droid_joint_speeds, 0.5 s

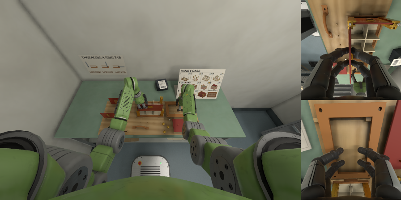R joints 8 25 4 63 143 113 -46, 566 -268 65, -1 0 -100, -100 0 1, 34, tips 19 -25 146, 18 25 147, -18 25 146, -18 -25 146. L joints -11 -12 69 48 150 127 -32, 504 46 201, 0 -27 -96, 100 -2 0, 0, tips 18 5 146, 18 -9 146, -18 -8 146, -18 6 145. Torso joints 839. Base. Head 0 56. Camera 105 -1 873, 56 0 -83, 0 -100 0

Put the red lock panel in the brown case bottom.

[0.00, 0.00, 0.00, 0.00, 0.00, 0.00, 0.00, 0.73, 0.000, 0.000, 0.000, 0.000, 0.000, 0.000, 0.000, 0.000, 0.000, 0.000, 0.000, 0.000, 0.00, 0.07, -0.33, 0.01, 0.21, -0.38, 0.15, 1.00, 0.000, 0.000, 0.000, 0.000, 0.000, 0.000, 0.000, 0.000, 0.000, 0.000, 0.000, 0.000, 0.000, 0.000, 0.000, 0.000, 0.00, 0.00]
